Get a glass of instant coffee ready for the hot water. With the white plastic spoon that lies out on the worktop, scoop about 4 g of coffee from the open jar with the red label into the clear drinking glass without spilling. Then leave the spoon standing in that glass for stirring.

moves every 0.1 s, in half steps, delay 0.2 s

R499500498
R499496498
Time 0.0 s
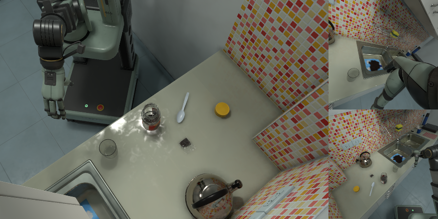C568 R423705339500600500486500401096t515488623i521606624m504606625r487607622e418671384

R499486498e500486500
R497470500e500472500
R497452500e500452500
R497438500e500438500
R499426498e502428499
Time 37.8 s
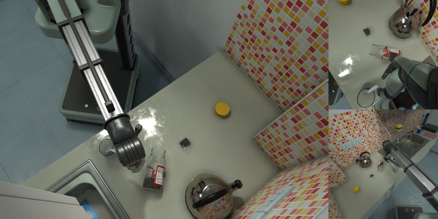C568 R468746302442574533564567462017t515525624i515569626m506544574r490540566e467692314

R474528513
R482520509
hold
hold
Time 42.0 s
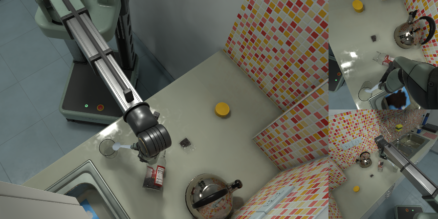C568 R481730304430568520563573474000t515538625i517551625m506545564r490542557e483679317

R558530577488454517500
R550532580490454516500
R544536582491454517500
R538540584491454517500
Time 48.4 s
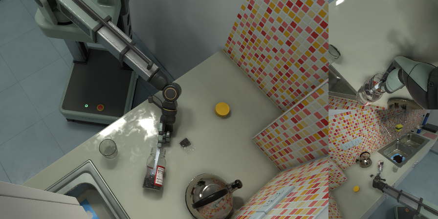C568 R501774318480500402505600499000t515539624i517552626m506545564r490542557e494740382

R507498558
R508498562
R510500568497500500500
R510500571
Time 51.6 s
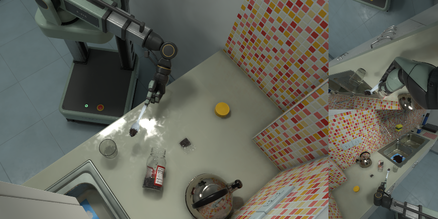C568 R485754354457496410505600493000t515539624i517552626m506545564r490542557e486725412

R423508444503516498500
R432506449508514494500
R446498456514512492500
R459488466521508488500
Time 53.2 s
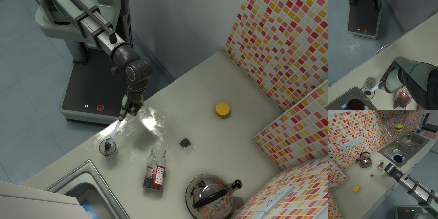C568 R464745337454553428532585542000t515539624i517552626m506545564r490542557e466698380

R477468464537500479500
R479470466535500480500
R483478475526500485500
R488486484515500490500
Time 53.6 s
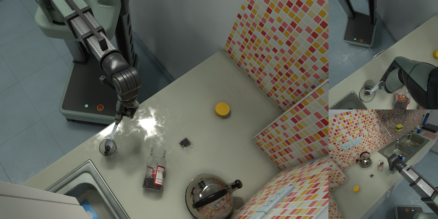C568 R462741332462571440540571558000t515539624i517552626m506545564r490542557e460690367

hold
hold
R499498498
hold
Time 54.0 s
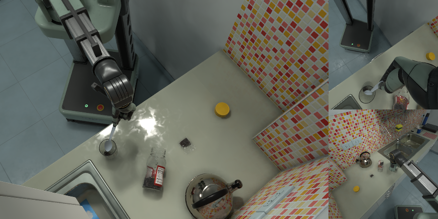C568 R460739330466578447544563564000t515539624i517552626m506545564r490542557e456686358

hold
hold
R497500500
R498500501
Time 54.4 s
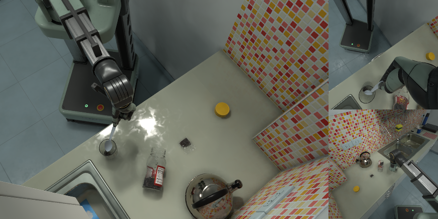C568 R460739330466578447544563564000t515539624i517552626m506545564r490542557e456686358

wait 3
R499500498
hold
hold
R505502509488500507500
R512506521477500513500
R517508532468500520500
R520508538462500522500
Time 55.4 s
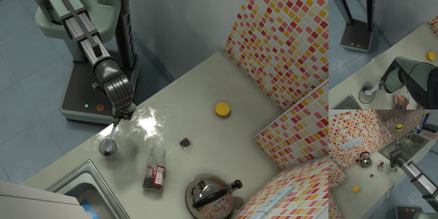C568 R461739331465576445543565562000t515539624i517552626m506545564r490542557e458687361

R522508538460500524500
R526506540460498521500
R539504546465496520500
R553502552470494516500
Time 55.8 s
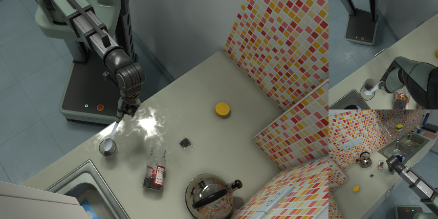C568 R463740335457562434536579550000t515539624i517552626m506545564r490542557e463691372

R571500559477490513500
R585500563480488510500
R595506566483486508500
R600514566483484508500
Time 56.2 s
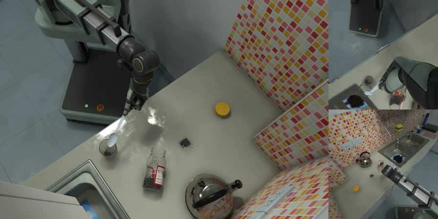C568 R471740342454545423526589536000t515539624i517552626m506545564r490542557e472696386

R601530561482484506500
R598544550482482506500
R591562538482482506500
R587576526484482505500
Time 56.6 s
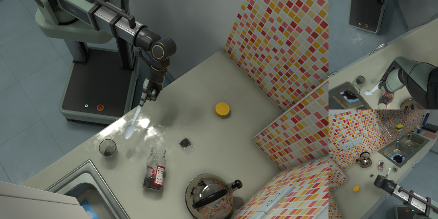C568 R488742353459533415519594528000t515539624i517552626m506545564r490542557e488702402

R579590514484484505500
R572600502484484505500
R566606494485484504500
R560602489487486503500
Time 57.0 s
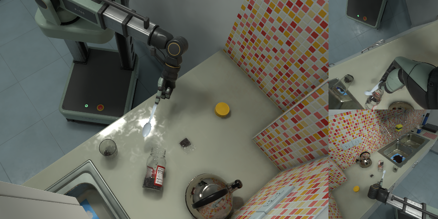C568 R502754357466524409513597520000t515539624i517552626m506545564r490542557e498716408

R543576490491490502500
hold
hold
R500504500500498500500
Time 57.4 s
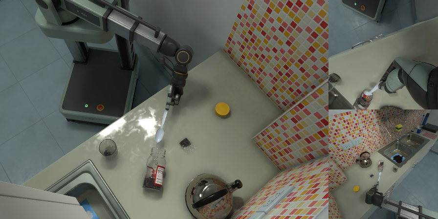C568 R511768355471516406510599514000t515539624i517552626m506545564r490542557e504729409

hold
hold
R482498481503492500500
R469500461503486500500
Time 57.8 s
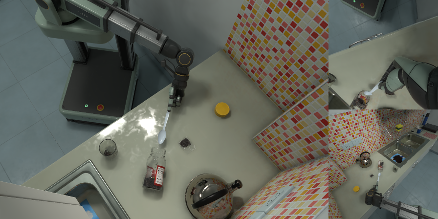C568 R512769355472516405509599514000t515539624i517552626m506545564r490542557e504730409

R462504441503484500500
R462508428501486502500
R468510421
R475510416503496500500
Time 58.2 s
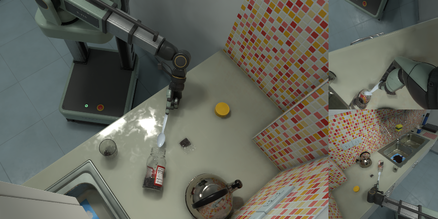C568 R508770350478517404508598515000t515539624i517552626m506545564r490542557e498730404

R480506416506498498500
R484502421510500497500
R486500427513500497500
R485500433513500497500
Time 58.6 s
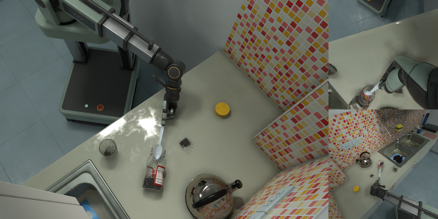C568 R505772339480518404507598517000t515539624i517552626m506545564r490542557e496731396

R486504440510500497500
R488506446
R489508450502500499500
R491510453
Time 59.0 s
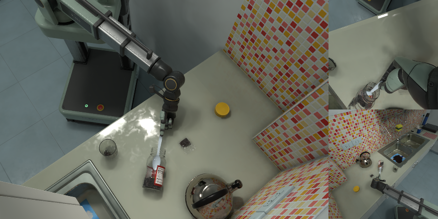C568 R503772328481525405509597523000t515539624i517552626m506545564r490542557e495729384

R490510457496500501500
R489512460
R492512463494500502500
R493510465491500502500
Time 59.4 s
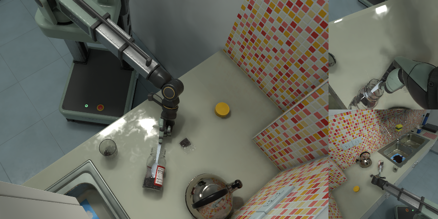C568 R502774321481525405509597524000t515539624i517552626m506545564r490542557e494730377

R492508471488500501500
R494506479486500501500t500508497
R496502488482500504500
R498500497480500503500
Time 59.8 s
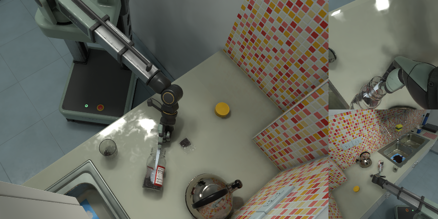C568 R501776315480521404508598520000t515539624i517552626m506545564r490542557e494733374

R499494506478500504500
R500490513480500503500
R502486522481500502500
R503488530484500502500
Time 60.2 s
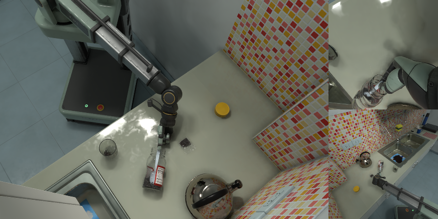C568 R501776314480511403507599510000t515539624i517552626m506545564r490542557e494737376

R505490539484500502500
R506494546487500503500
R506496553490500503500
R507498558491500502500
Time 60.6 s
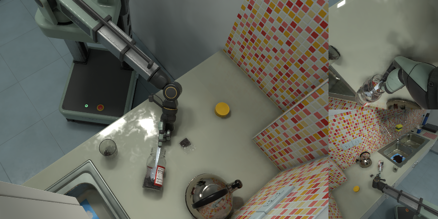C568 R501774319480501402505600500000t515539624i517552626m506545564r490542557e495740384

R508498562493500501500
R510498568
R511500573
R511500575
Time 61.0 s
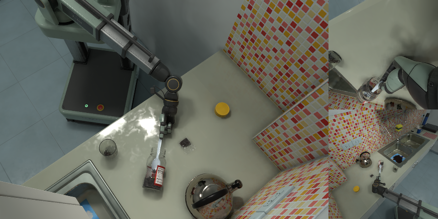C568 R503773328480496402504600495000t515539624i517552626m506545564r490542557e496741393

R511500575
R511498575
R512498577
R512498577
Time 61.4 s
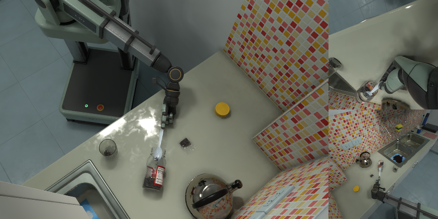C568 R505773340480495402504600494000t515539624i517552626m506545564r490542557e497741404

R510498578
R509498574t502508498
R506498553
R503498530
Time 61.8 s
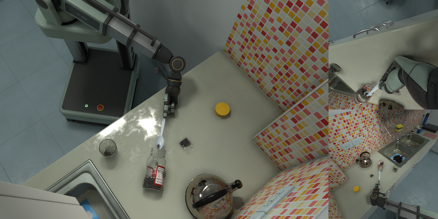C568 R507773350480495402504600494000t515539624i517552626m506545564r490542557e498741411

hold
hold
hold
hold
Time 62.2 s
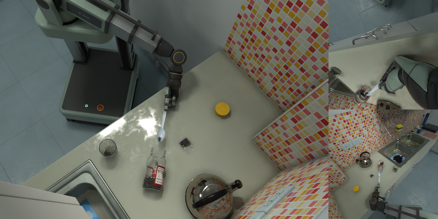C568 R508773357480495402504600494000t515539624i517552626m506545564r490542557e499741417

hold
hold
R496496498
hold
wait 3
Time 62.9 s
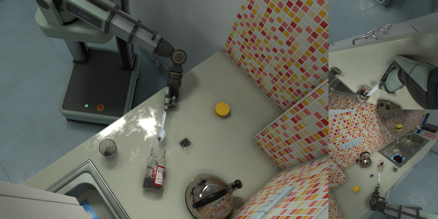C568 R508773357480495402504600494000t515539624i517552626m506545564r490542557e499741417

R495490484513500497500
R494482469525500496500
R491476453534500491500
R490478445534500491500
R488486433527500492500
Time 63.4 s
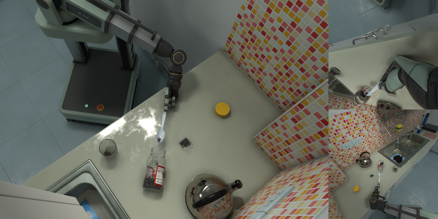C568 R508772356480500402505600499000t515539624i517552626m506545564r490542557e498738415

R485494423518500496500
R485502415512500499500
R483504414509500498500
R483504417510500497500
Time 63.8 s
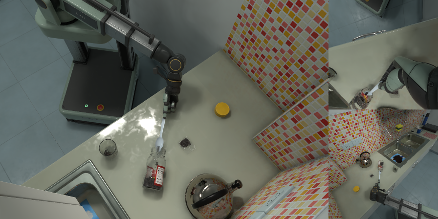C568 R506771346480516403508599514000t515539624i517552626m506545564r490542557e496731403

R484502421513498497500
R486502430513500497500
R486502437513500497500
R488506443
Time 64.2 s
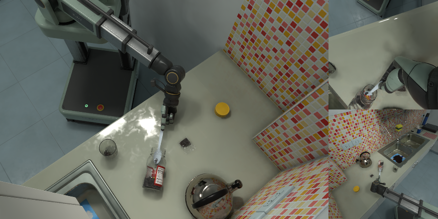C568 R504772332480522405509597521000t515539624i517552626m506545564r490542557e495729387

R488508446
R490510452499500498500
R490510455496498501500
R490510457
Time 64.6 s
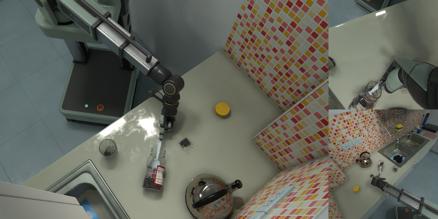C568 R502773324480527406510596525000t515539624i517552626m506545564r490542557e494729379

R490512462493500501500
R492512463493500501500
R491512466491500502500
R492508471488500501500
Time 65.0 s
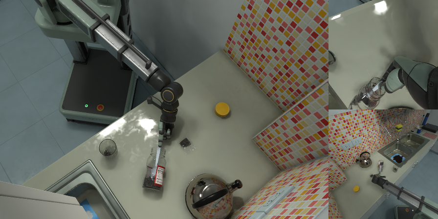C568 R501775318481525405510597523000t515539624i517552626m506545564r490542557e494731375

R494504477486500501500
R496500488481500502500
R498496497480500503500
R499492508480500503500
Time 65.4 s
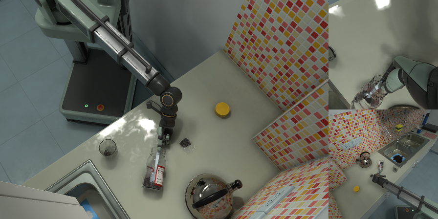C568 R500776313480518404509598517000t515539624i517552626m506545564r490542557e493735373

R501488517481500505500
R503486526484500502500
R503488533484500502500
R506490541487500503500
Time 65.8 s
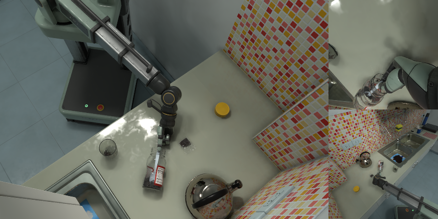C568 R501775314480507402507600506000t515539624i517552626m506545564r490542557e494738377

R506494546487500503500
R508496552488500501500
R507498558488500501500
R508498562491500502500
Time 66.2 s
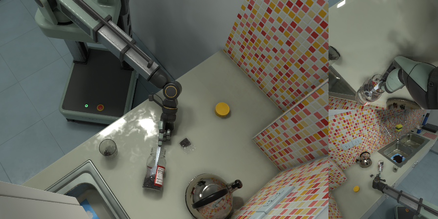C568 R502774320480500402505600499000t515539624i517552626m506545564r490542557e495740385

R510500568
R511500573496502501500
R512500577
R510498578
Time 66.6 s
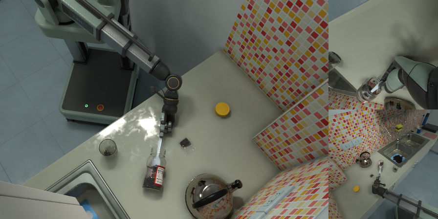C568 R503773330480495402505600494000t515539624i517552626m506545564r490542557e496741395

R512498580500500500500
R512498580
R512498580
R512498580
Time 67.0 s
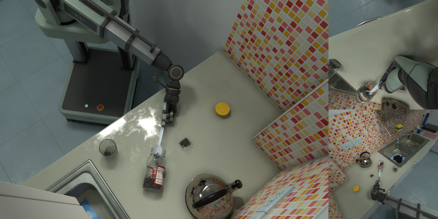C568 R505773340479494402504600493000t515539624i517552626m506545564r490542557e497742403

R512498577
R507498555
hold
hold
